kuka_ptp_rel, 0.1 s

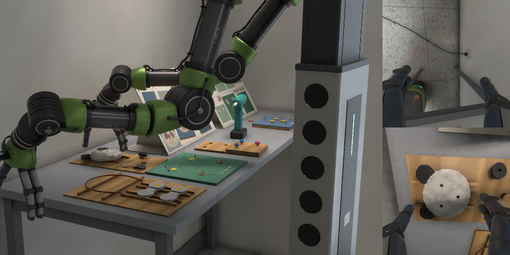R joints -36 29 61 -16 -53 -156, 604 127 55, 0 -1 -100, -96 -29 0, 124, tips 0 -71 145, 12 70 147, -12 70 147. L joints 62 11 88 40 -72 112, 391 647 67, 12 12 -99, 99 -1 12, 126, tips 0 75 145, 12 -74 147, -12 -74 147. Torso joints 683. Base. Camera -563 1332 495, 55 -81 -23, -83 -56 0

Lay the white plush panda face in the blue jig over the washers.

R: PTP_REL {A1 -0.04, A2 0.09, A3 -1.15, A4 -0.27, A5 1.01, A6 0.42}
R: GRIP(123.9)
